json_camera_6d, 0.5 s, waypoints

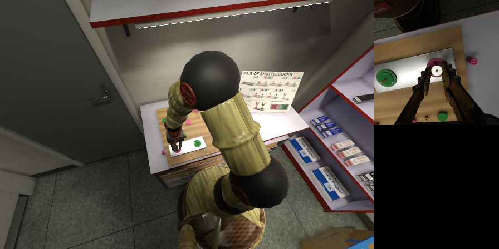R -65 142 898, 0 52 85, -99 10 -6, 24. Camera 902, 0 -52 -85
{"arm": {"position": [-0.065, 0.142, 0.898], "rotation": [0.113, 0.846, -0.520, -0.994, 0.096, -0.060], "gripper": 0.024}}

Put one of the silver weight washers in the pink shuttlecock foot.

{"arm": {"position": [-0.064, 0.147, 0.906], "rotation": [0.110, 0.848, -0.518, -0.994, 0.092, -0.061], "gripper": 0.016}}
